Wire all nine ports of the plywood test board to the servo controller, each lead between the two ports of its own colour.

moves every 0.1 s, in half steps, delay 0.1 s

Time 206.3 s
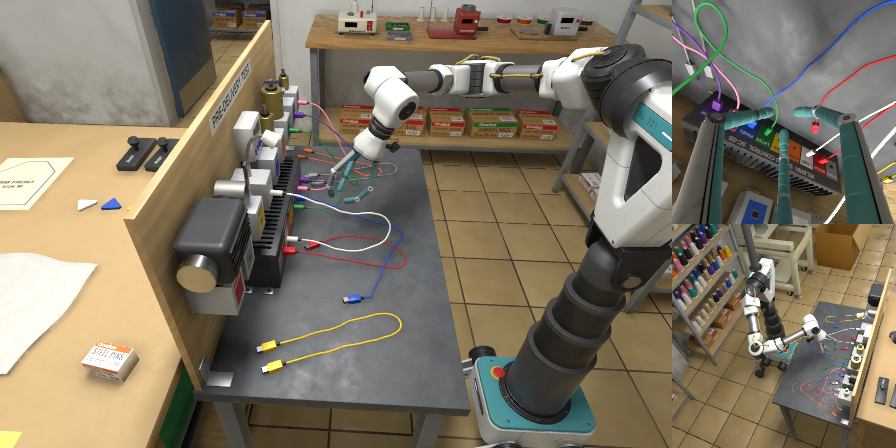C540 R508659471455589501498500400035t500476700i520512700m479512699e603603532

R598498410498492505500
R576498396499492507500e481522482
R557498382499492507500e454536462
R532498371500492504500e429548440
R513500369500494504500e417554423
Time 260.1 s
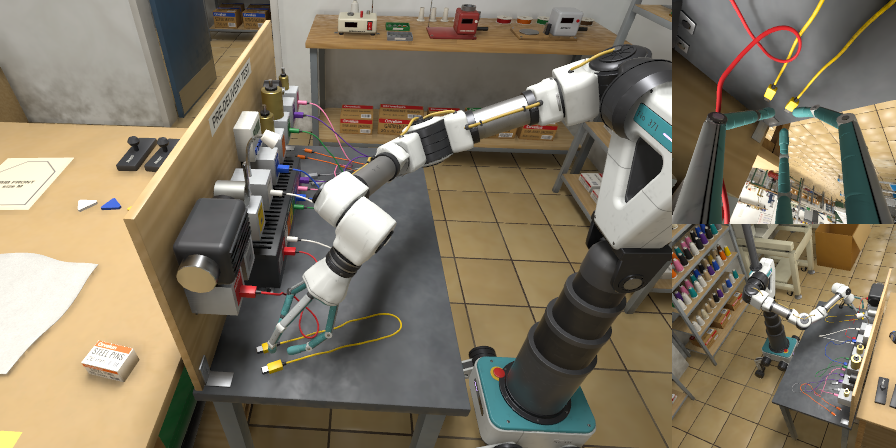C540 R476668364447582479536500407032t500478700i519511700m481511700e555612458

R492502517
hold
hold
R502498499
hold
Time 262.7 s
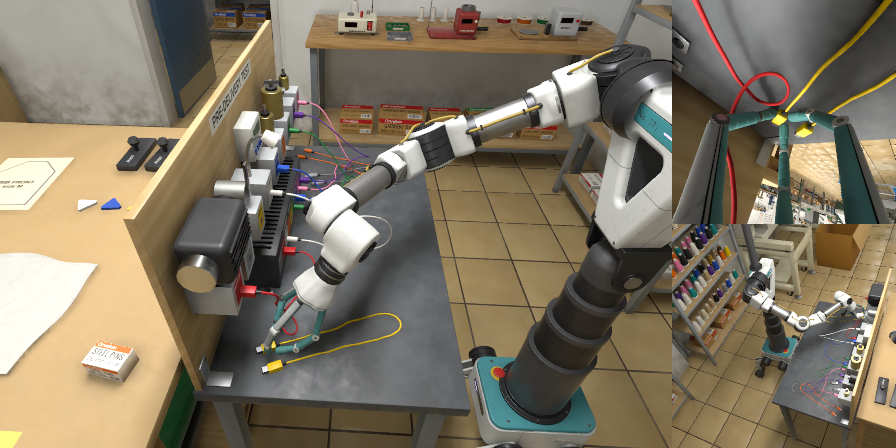C540 R471680369447582479536500407016t500482700i509508698m490507700e557617459

Ri476482487m527482486
hold
Rt500525491m524481487
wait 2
R504484494
R510466482
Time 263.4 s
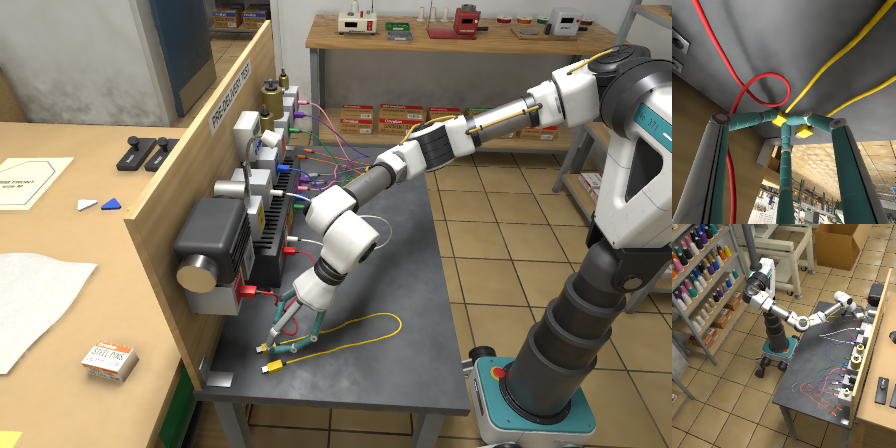C540 R471680369446582479536500407010t500484699i503508696m495507697e557617460

R524454465500504500500t500522492i483485491m520484489
R544454452500506500500t500518494i488487493m515486492
R565458444500508500500
R580458449500510500500
R595454463501512502500
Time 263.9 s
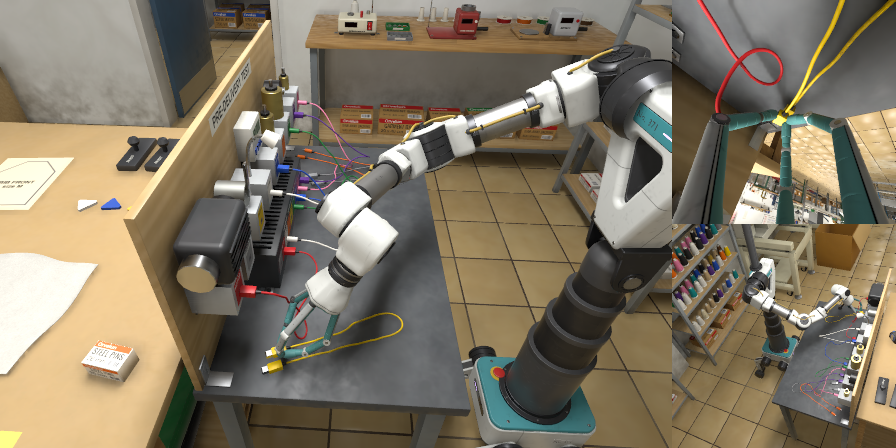C540 R479672361446582481533500405010t500483699i504508697m495507697e556615456

R608448482502512499500e497492499
R616446498502514499500e497492508
R614444510502514499500t500519494i486486493m517486492
R608442526502514499500t500522493i483485491m520484490
R597438544502514499500t500524491i480483489m523482488
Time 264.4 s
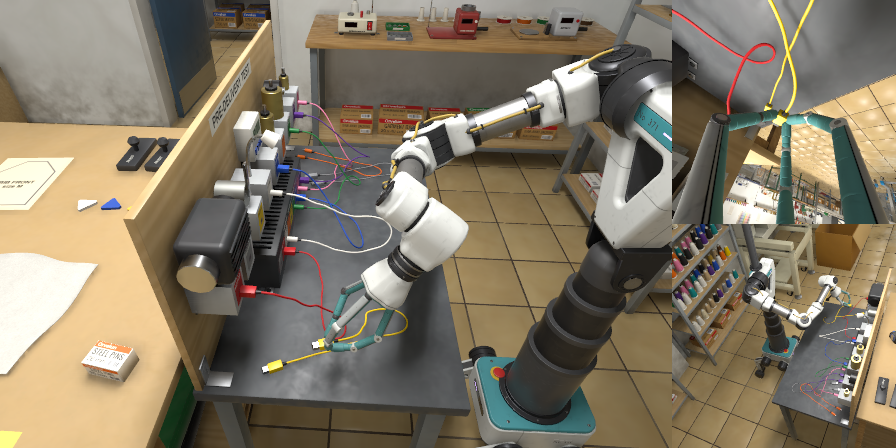C540 R503660359444582487523500403010t500483699i504508697m495507698e556614456

R577436568500514500500t500525490i478482488m524481486
R557440588500514500500
R534444603501514497500i479483488
R515448612501514497500e508476586
R499450615502514499500e511472592
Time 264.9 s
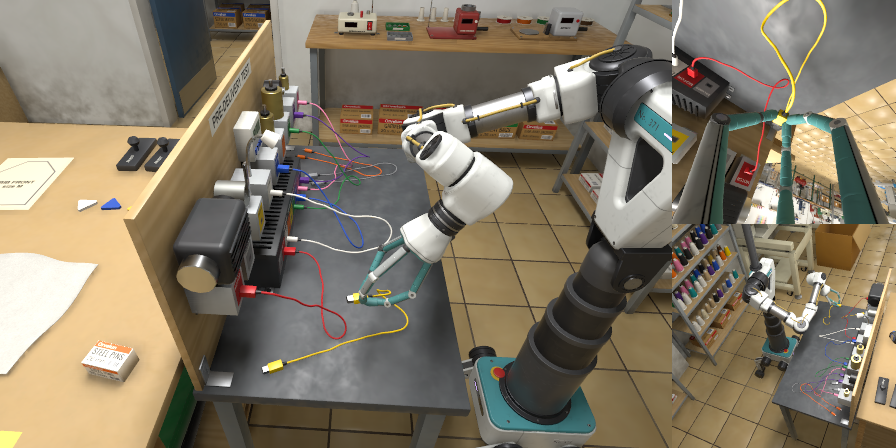C540 R517647377443582492513500401010t500484699i504507697m496507698e556612467

R486452614502514499500t500522492i483485490m520484489e515470592
R466452603502514499500t500518494i487488493m515486492
R443454592502512499500
R418458572502512499500
R399464554502514499500i487487493
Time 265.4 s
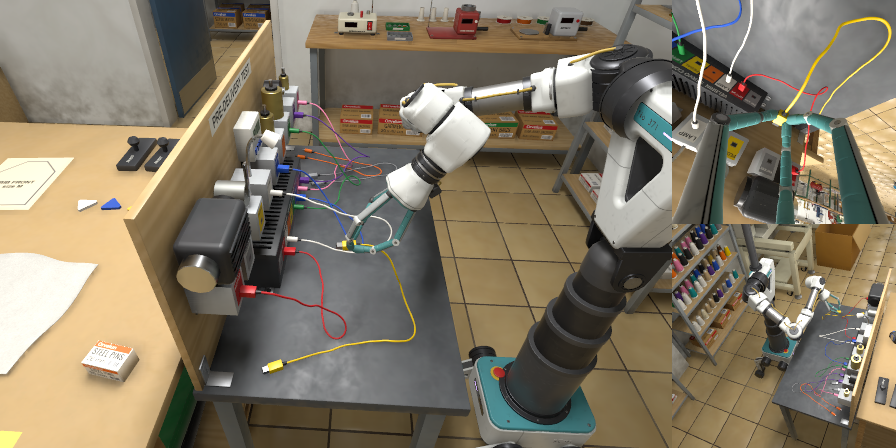C540 R509637401443582498503500400010t500483699i504508697m495507698e559605485

R389468537500514500500
R393476526501512502500
R411484516501510502500
R432494511501508502500t500520493i484486491m518485490
R462498504t500518494i487487493m515486492
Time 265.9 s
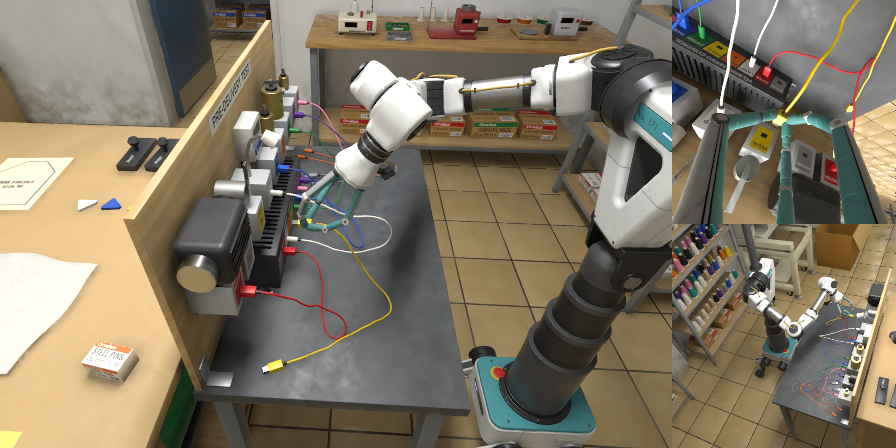C540 R487632410444582504493500400010t500483699i504508697m495507698e558600486

R485500500
hold
hold
hold
R488496497501502502500
R472494497500502504500
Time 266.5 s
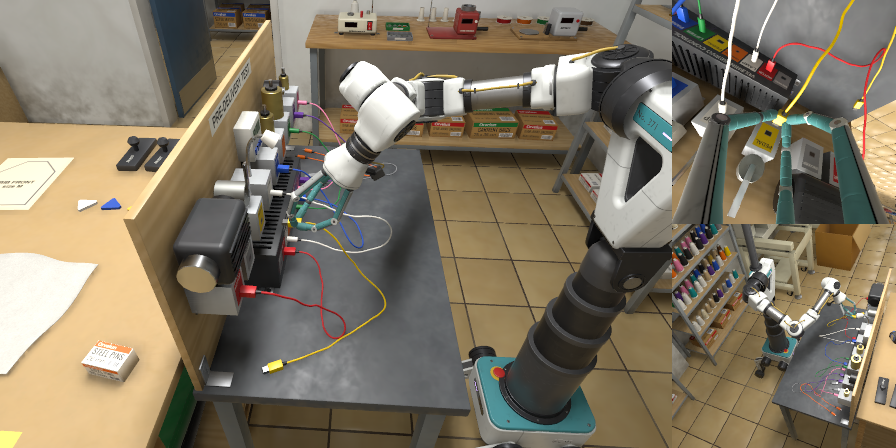C540 R483632410443582505492500400010t500483699i504508697m495507698e557599485

R463494497500502504500
R462494499502502504500
R467494500
R471496500
R475498498
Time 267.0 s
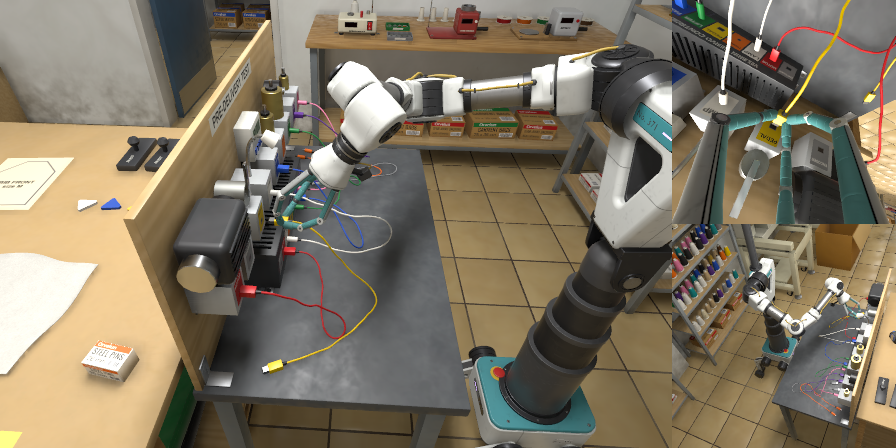C540 R476631410441581506491501400010t500483699i504508697m495507698e556598482

R478498499
R484498498
hold
Rt500520493i484486491m518485490
Rt500523492i481484490m521483489
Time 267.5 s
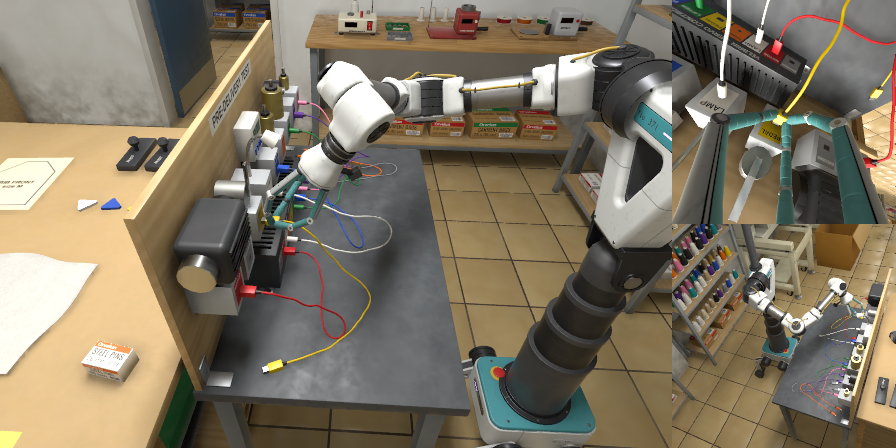C540 R471631410442581506491501400010t500483699i504507697m496507698e555597481

Rt500525491i478483488m523481487
Rt500528489i474480485m527479484
R491500500t500531488i472479483m530478482
R487500499t500531487i471479482m530477481
R482500499
R479500498m530477481
R482498499
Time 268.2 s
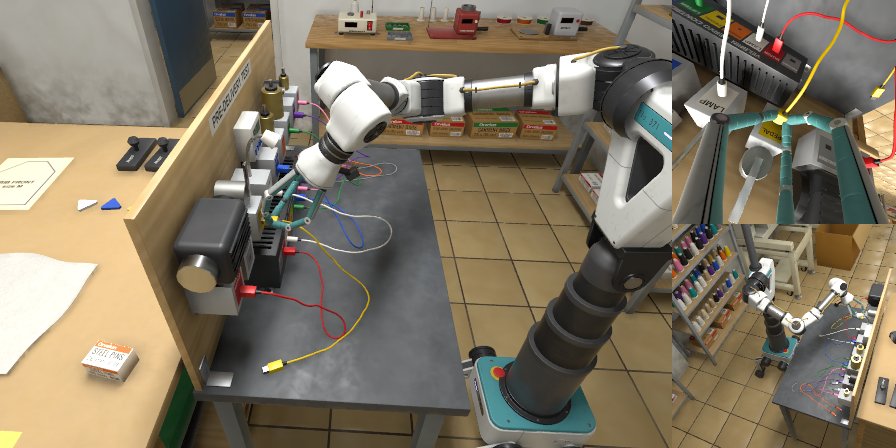C540 R470631410442581506490501400009t500484698i504507696m497507697e555597480

R485498500499500503500
hold
hold
R497500499t500529489i474480485m526479484
R505498498t500520493i482486491m518485490
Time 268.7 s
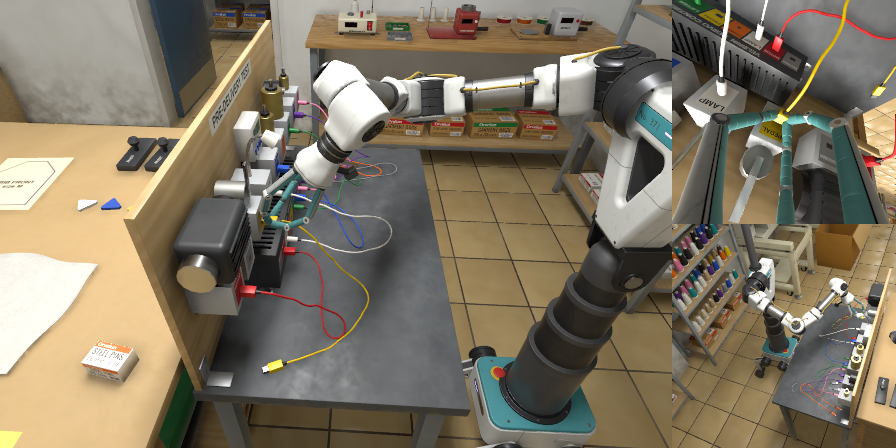C540 R470631410442581506490500400009t500484698i505507697m498507697e555597480

R505498498t500507498i494495497m507495497
Rt500499500i501500500m501500500
Rt500499500i501500500m499501500
Rt500499500i501500500m499501500
Rt500499500i501500500m499501500
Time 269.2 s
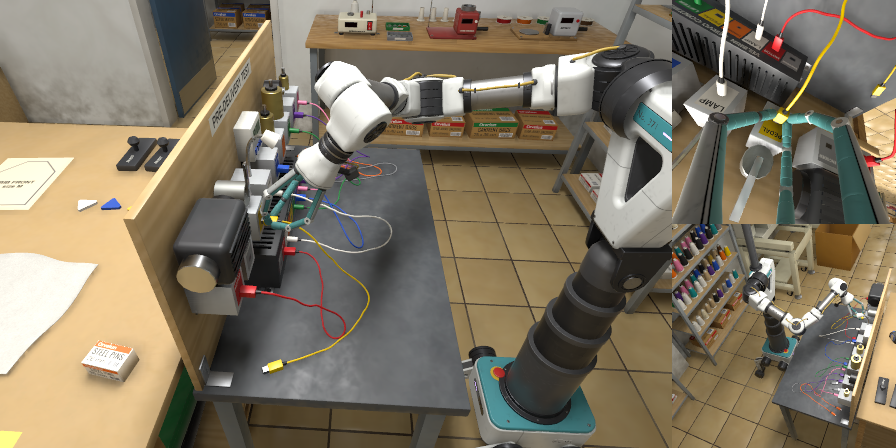C540 R470631410441581506490500400014t500481699i507509697m495508698e555598481

hold
Rt500500499
R504498498501500497500m500500499
R508498499499498487500
R513498499498496477500
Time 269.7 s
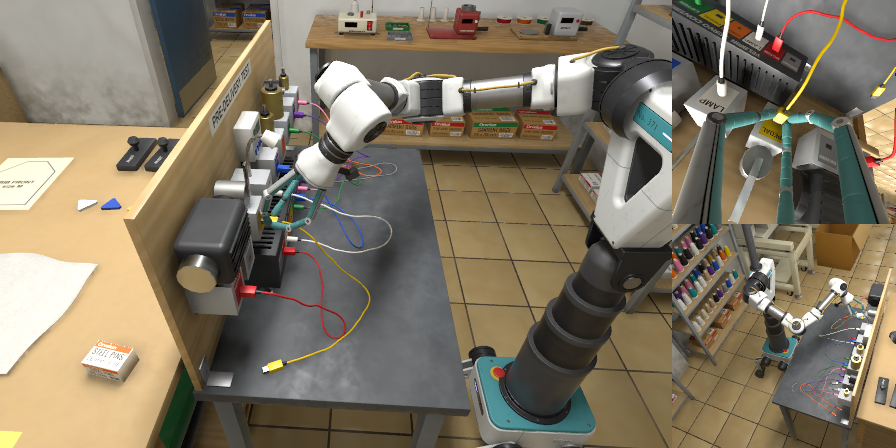C540 R470631410442581506490500400015t500480698i507509697m495509697e555597481

R517500499498494470500
R517500499497494469500
R513498501
R508498499500498489500t500501500
Rt500502500
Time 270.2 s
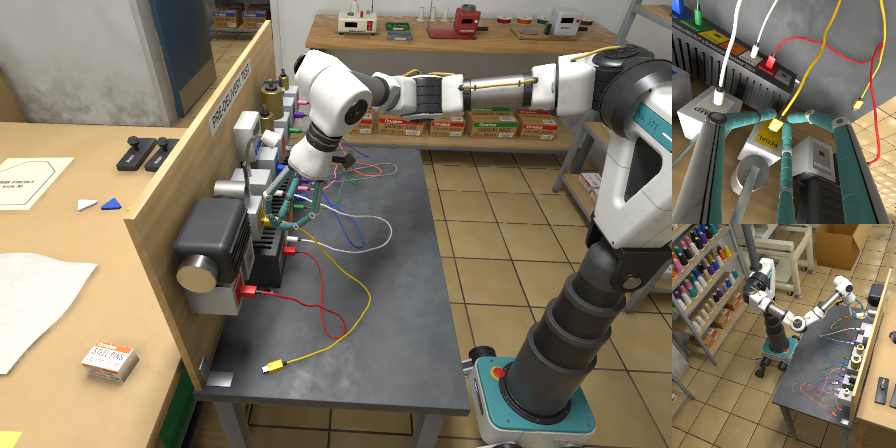C540 R474632411458591502494500400015t500480698i507509697m495509697e553595478

Rt500499502i504498502m495497503
Rt500501502i502497502m496496503
Rt500503501i500497502m499496502
Rt500506500i497498501m503496501
Rt500506500i496497500m504496500
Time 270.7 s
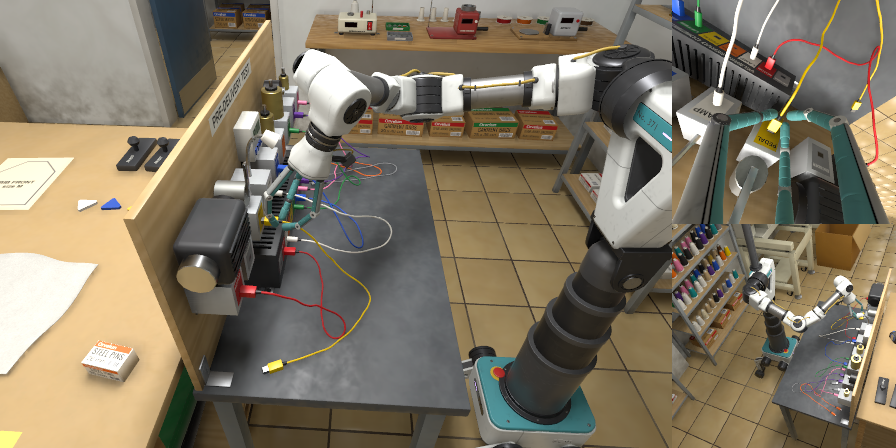C540 R474632410459591502494500400013t500483700i509506700m492507700e553595477

Rt500506500i495497500m505495500
R502498499t500500499i495497500m506495499
Ri495497500m506494499
Ri495497499m507493498
Rt500502500i497499499m504495498
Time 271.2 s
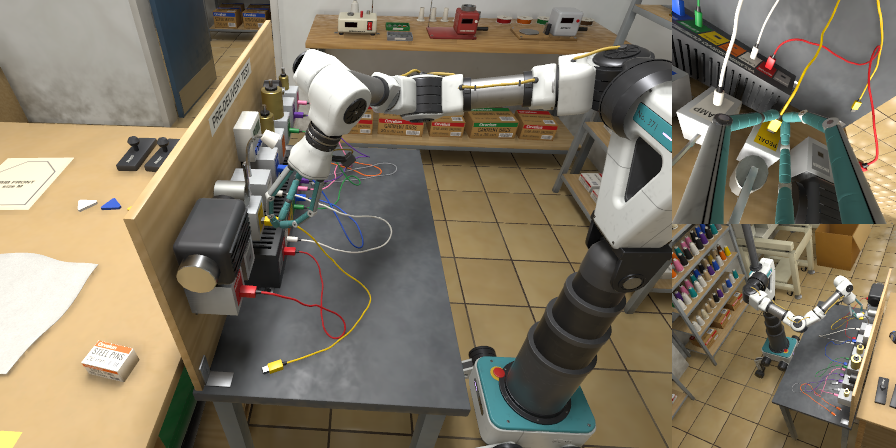C540 R474632410459591502494500400006t500484699i504501700m494506702e553595477

Rt500507498i491496496m510492494
Rt500508498i490496496m512491494
Rt500508498i491496496
hold
Rt500507498
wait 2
R496496495
R490494493
R484492494
R478492495
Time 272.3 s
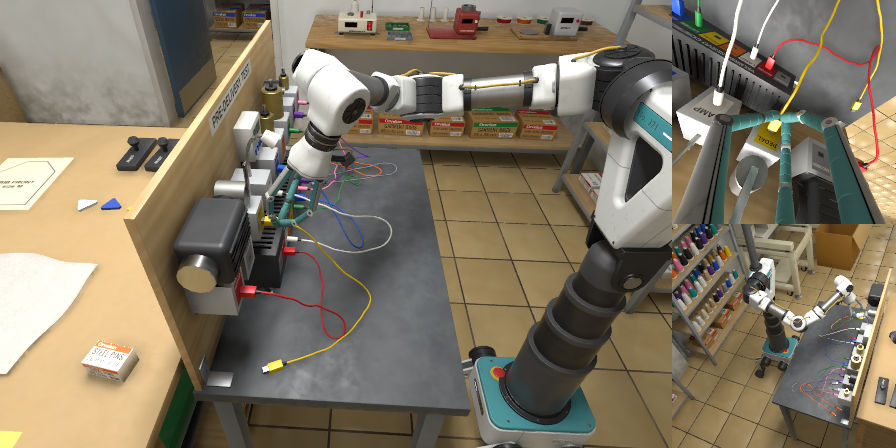C540 R474632410460591503494500400003t500486699i502499699m497506700e553595477

R472494497
R470494496
hold
R472494495
Ri491499497
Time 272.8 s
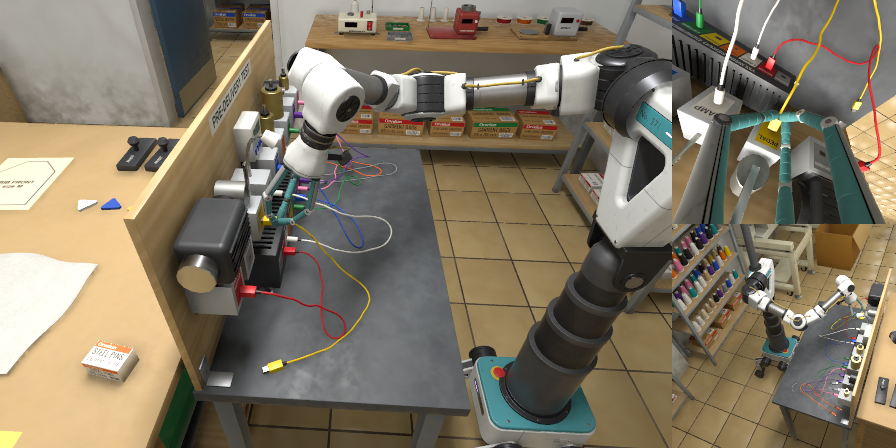C540 R473632410461592503493501400003t500485699i502497699m498505700e552593474

hold
hold
R477496497i491498497m508492496
R475494498t500510497i490497496m509491495
R472492497t500511497i489496495m511490494
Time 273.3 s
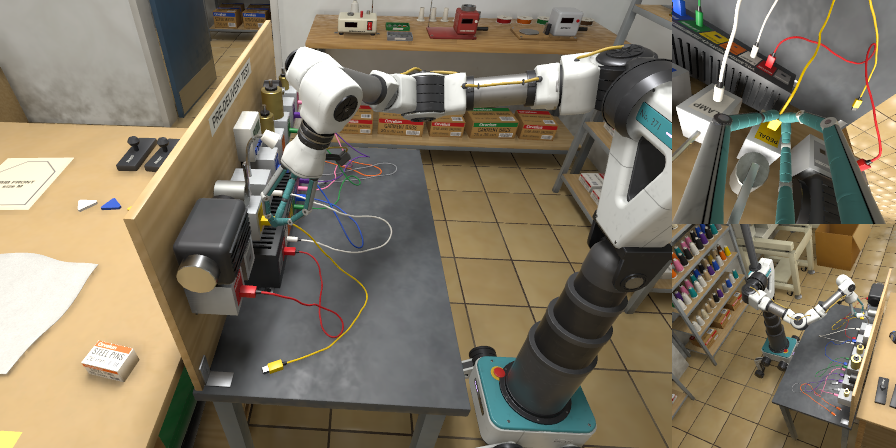C540 R472631410461592503493501400002t500485699i501498699m499505700e552593474

R471490498t500512496i487496494m512488493
Rt500514496i486495494m513487493
Rt500515496i484494493m515487492
Rt500516495i483494492m516486491
Rt500517495i482493491m517485490
Rt500518494i481492490m518484489
R473490499t500519494i479491490m519484489
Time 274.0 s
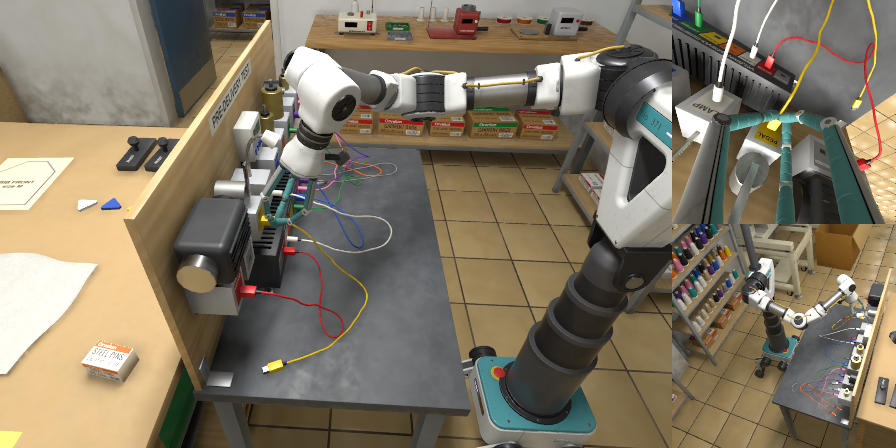C540 R472631410462593503492501400003t500485699i501497698m500505699e551593473

R485492500t500520493i478491489m521483488
R497496499t500521493i477490488m522482487
R509498500t500522492i475489487m522481486
R517500499m522481486
R519502498
hold
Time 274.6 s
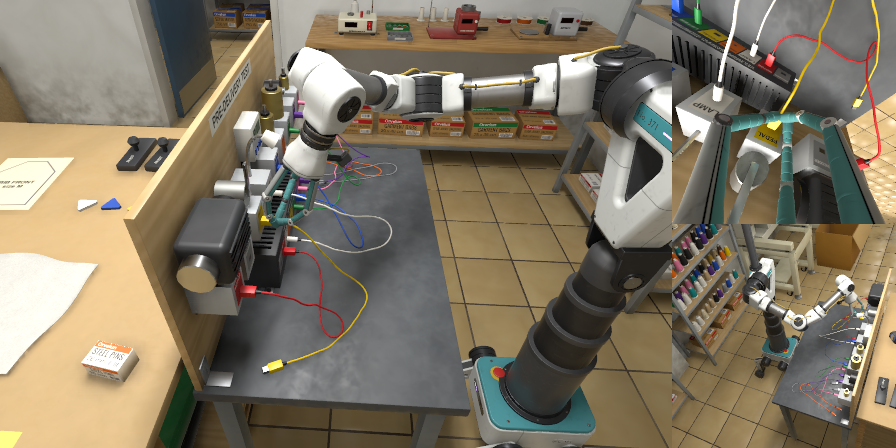C540 R473631410459591503493500400001t500488698i501498699m502506699e552594476

hold
hold
R505496498500500500500
hold
hold
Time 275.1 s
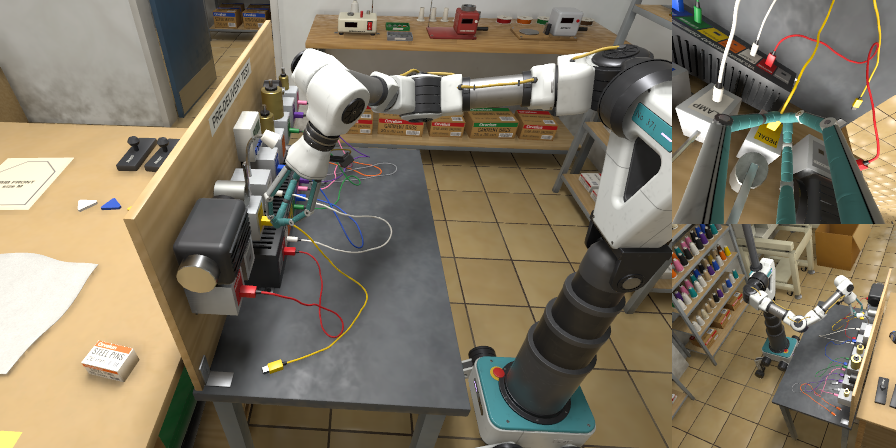C540 R473631410458591502494500400001t500489698i501497699m502506699e553594477

R505496498
R504498498500500500500
hold
hold
hold
R501498497
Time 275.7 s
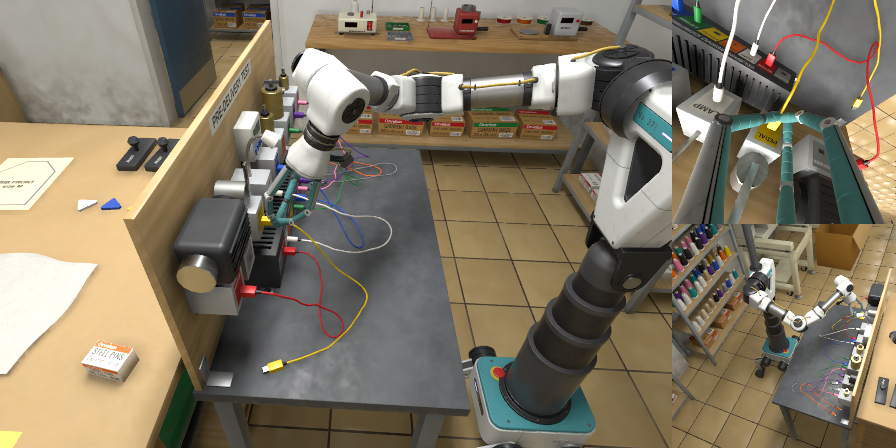C540 R473631410458591502494500400001t500489698i501497699m502506699e553594477

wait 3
R504498498t500518494i476489487m522482487
Rt500514496i483493491m514486491
Rt500504499i499502497m499495497
Rt500496501i511509500m486502500
Rt500494502i514511501m485503501
Rt500494502m489501501
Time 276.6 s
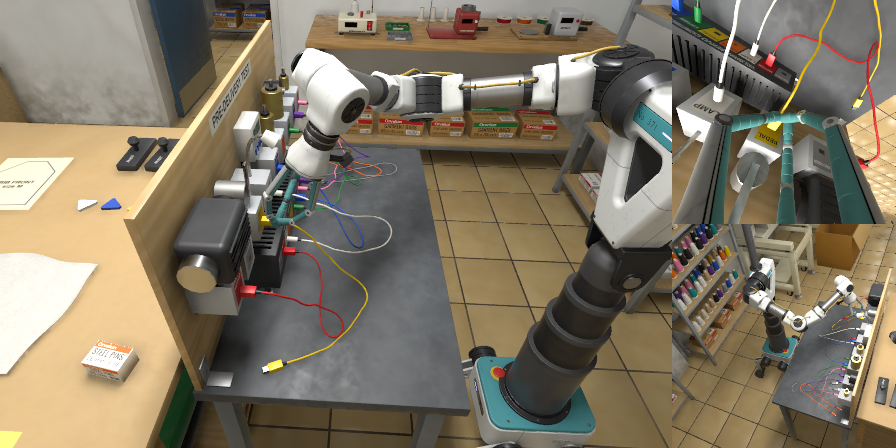C540 R473631410458591502494500400002t500488698i503499697m497507698e553594477

R503496497t500496501i505503501
R514484496t500499500m498499500
R532468492499500498500t500498500i502501500m497501500
R551462481500498500500t500495500i505503500m494503500
R566466466501494502500t500496500
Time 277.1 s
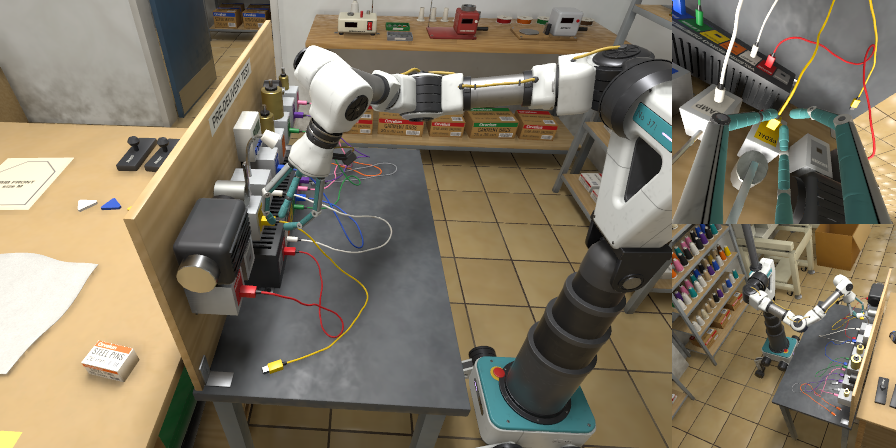C540 R475629410459591502494500400022t500482700i515509699m485508699e553594477

R577482443500488504500
R584500423500484504500
R575512404499480507500
R561516391499480507500
R539518382499480507500
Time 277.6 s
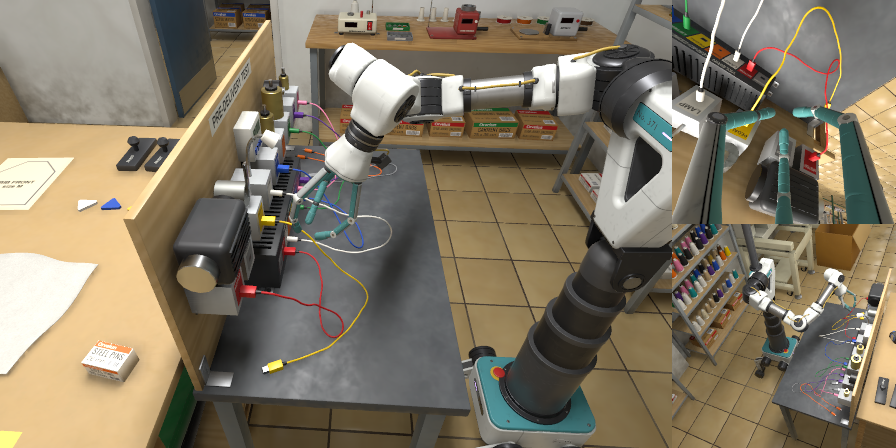C540 R491626396455589498503499400032t500478700i520511699m480511699e552595475

R519516377499478507500
R505518375500478509500
R499518376498478510500
R493526378498480510500
R488536387497480508500
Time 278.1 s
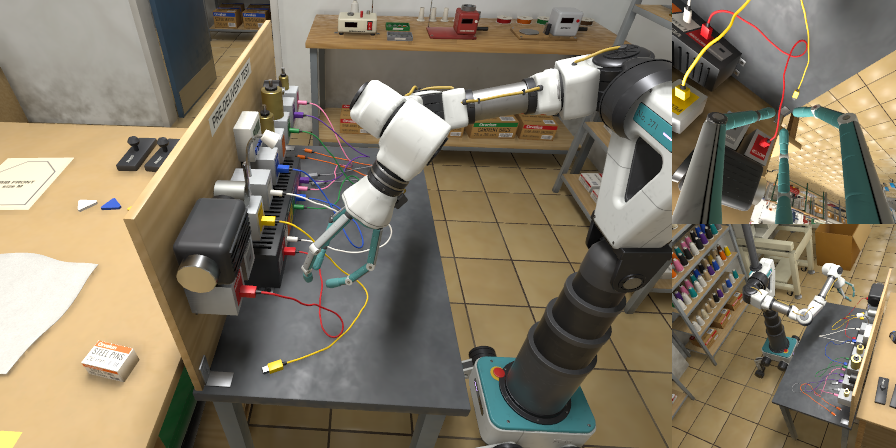C540 R495631369451587490520500402032t500478700i520511699m480511699e550597458

R480556408499482507500
R472572434499484507500
R466586463498488505500
R465592485498488505500
R462592504498490505500
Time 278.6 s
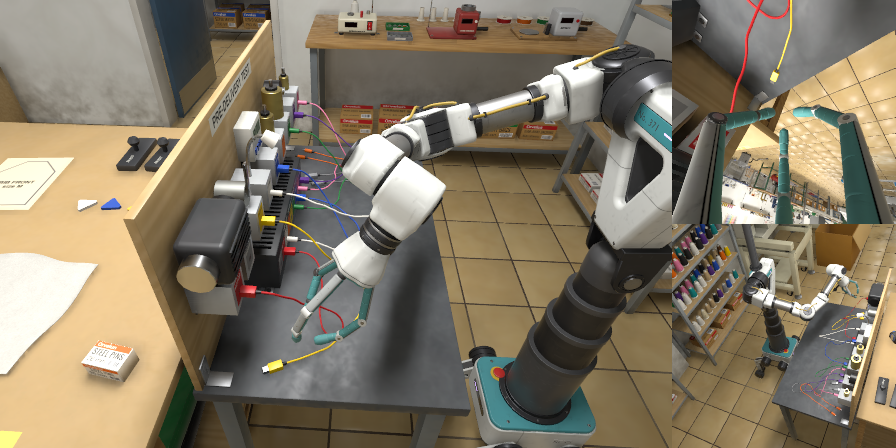C540 R489644350449584483532500405032t500478700i520511699m480511699e551602446

R460590514498490505500
R460580523
R463566530
R468550532
R473538532
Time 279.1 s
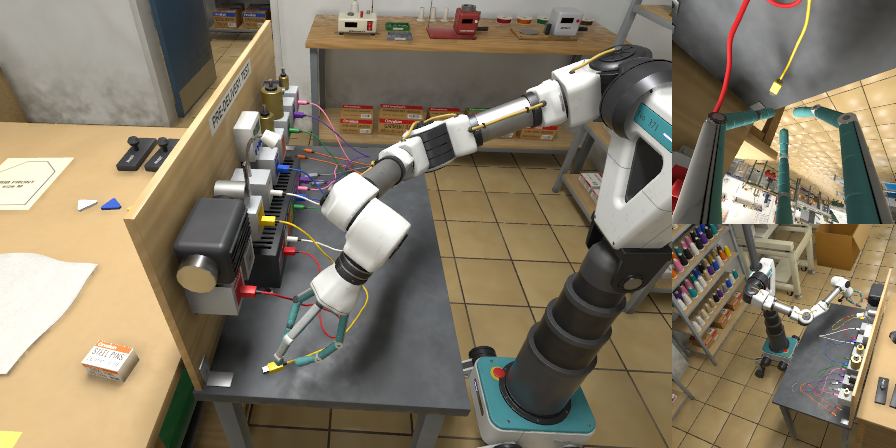C540 R480663353448583479538500407032t500478700i520511699m480511699e554611450

R483524521
R492510510
hold
hold
R498516501501488502500t500498500i501501500m499501500
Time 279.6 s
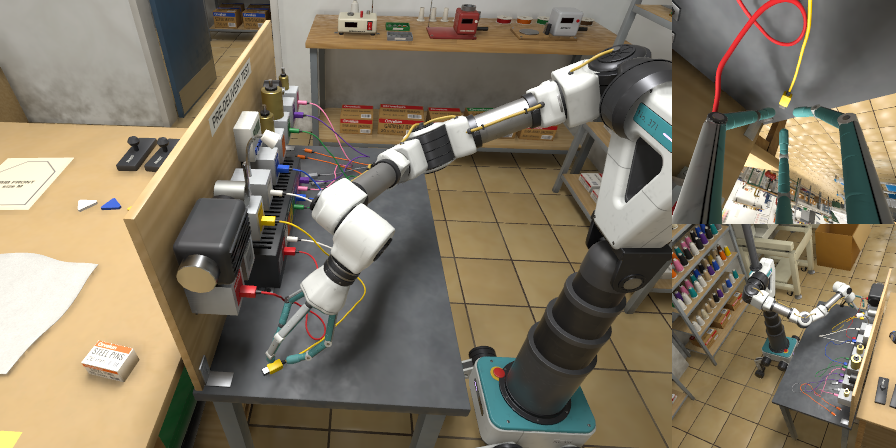C540 R476668357448582479538500407032t500478700i520511699m480511699e555613453

R495534504499476503500
R494546507498474501500t500499500
R495544504498480501500
R498540501
R501534497
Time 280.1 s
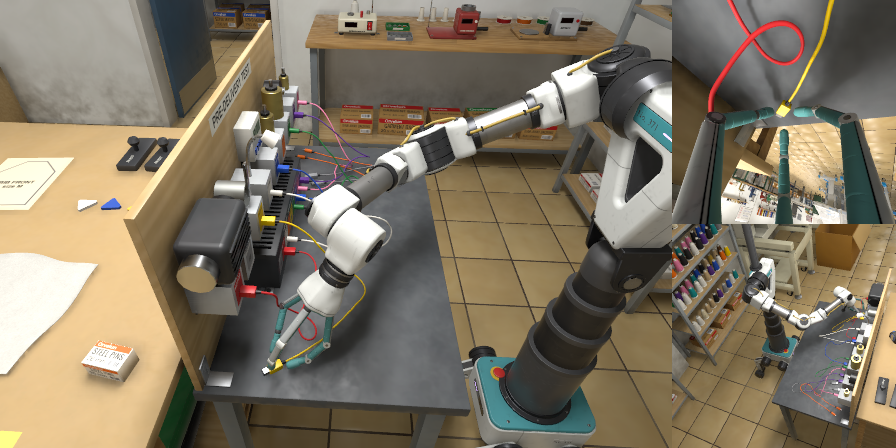C540 R475675358450582471550500413035t500476700i521512699m479512700e557616456

R502524499
hold
Ri507501503
R499506498t500503500i505500503m502498500
Rt500505500i502498503m504497500
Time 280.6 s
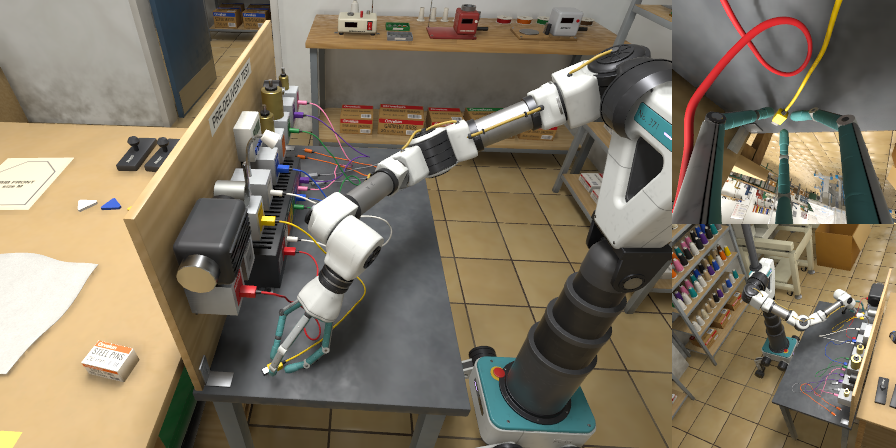C540 R475679358451582470551500414030t500476700i513511697m479512700e558618456

Rt500505500m504497500
Rt500505500i501498502m504498500
Rt500505500i501497502m504498500
Rt500500499i505500502m504498500
Rt500499499m504498500
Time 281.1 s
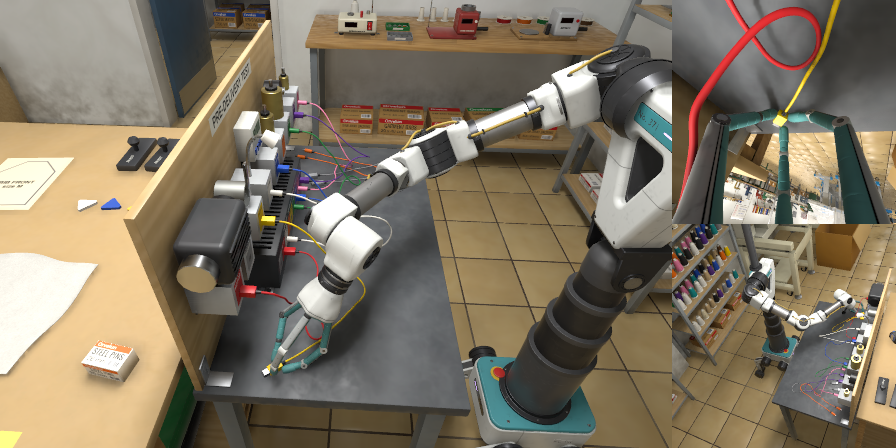C540 R475680358451582470551500414019t500482700i509509698m485508699e558618456

Rm504498500
Rt500509498i495494499m509495497
Ri495494498
hold
Rt500509497i494494497m510494496
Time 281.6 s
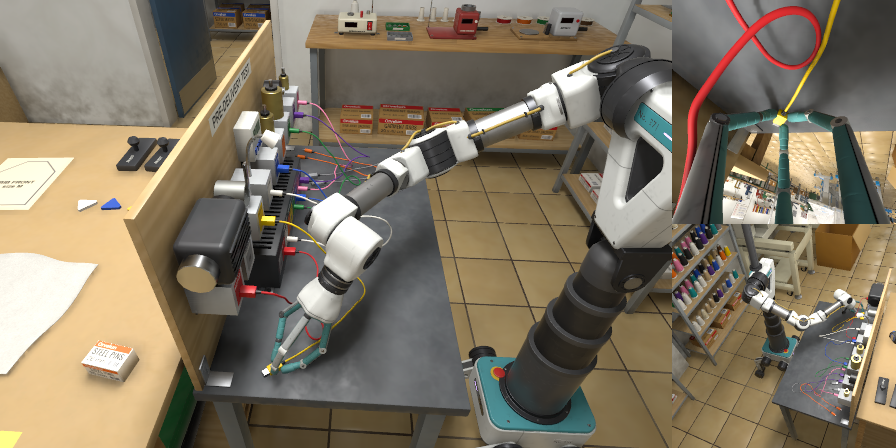C540 R475680358450581470551500414016t500482699i508508698m487507700e558618456

Rt500510497i493493497m511494496
Rt500511497i492492497m512493496
Rt500512497i491491496m513493496
Rt500513496i489490495m514492495
R501498497500500500500t500514495i488489494m515491494
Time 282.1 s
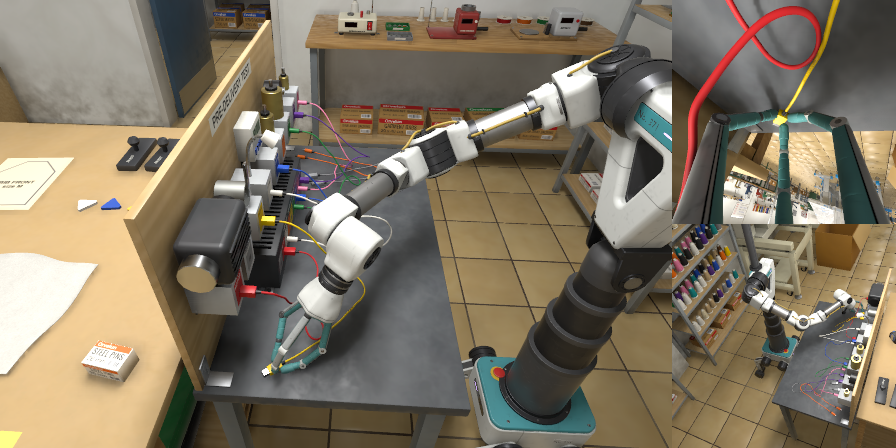C540 R475680358450581470551500414014t500483699i507508698m489506698e558619456

Rt500515495i487488493m515491494
Rt500516495i486487493m515491494
R502502499t500516495i485486492m514491494
Rt500517494i484485491m514491494
Ri484486491
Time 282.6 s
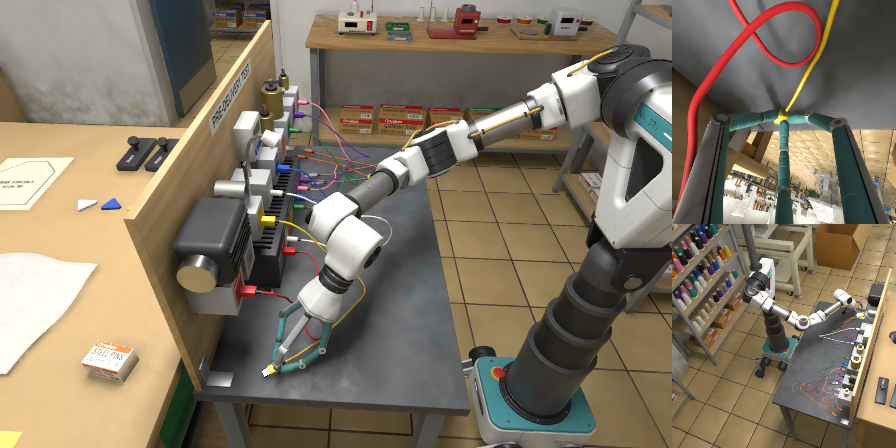C540 R475679357450581469552499414008t500485698i506509698m496503695e558619456

Rt500509497i493491495m503498499
Rt500497500i510500501m489507504
Rt500491501i518505503m482512506
Rt500490502i520505504m482513506
Ri515502502m491506502
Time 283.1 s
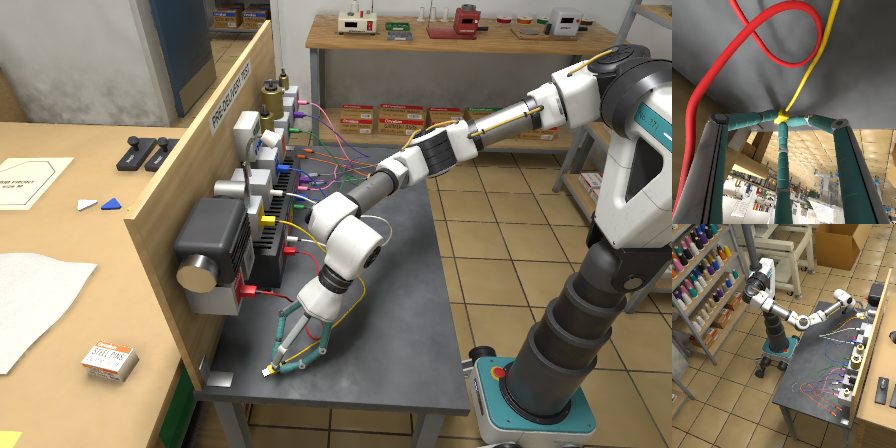C540 R475679358450581470552499414018t500481698i509510697m488506697e558619456

Rt500498501i514502503
Rt500501500i514502503
R505498502i515502504
R518490510502500499500i516503504
R524478515i516503504
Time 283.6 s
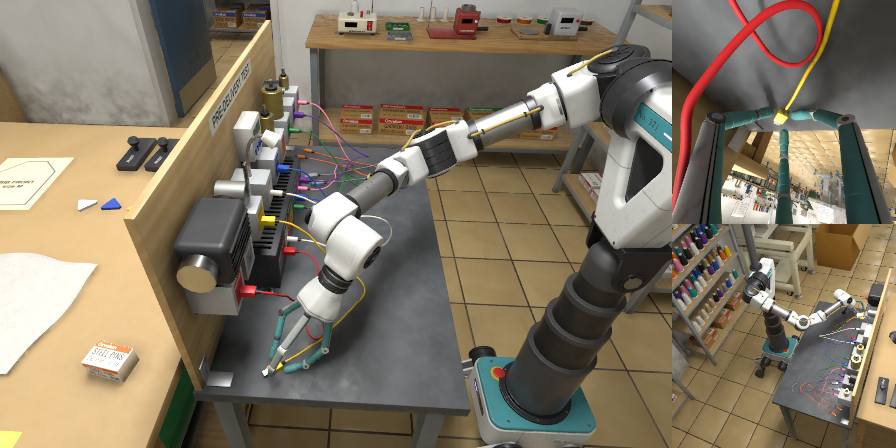C540 R475679358450581469552499414032t500476700i515511698m479512700e558618456

R518458511i515503503
R504444500
R489438490i499500500
R483450486502500499500i491499499
R487468491i490499498
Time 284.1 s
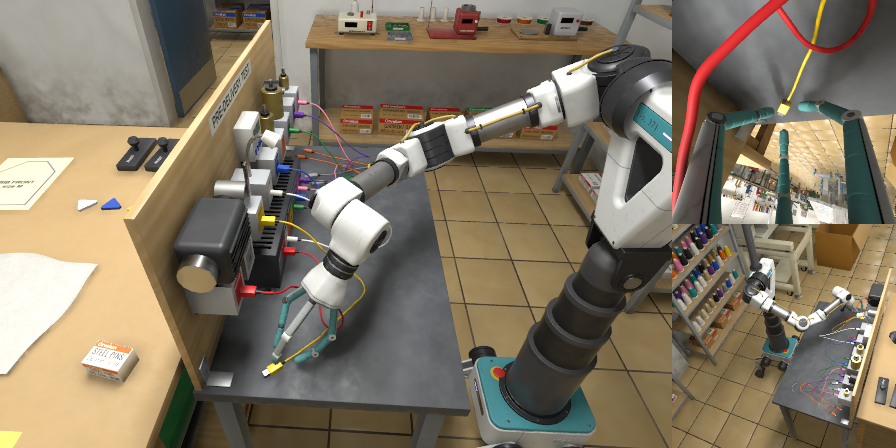C540 R477670359450581470552500414042t500476700i531513701m479512700e557615459

hold
R501494497
Ri499499500
hold
hold
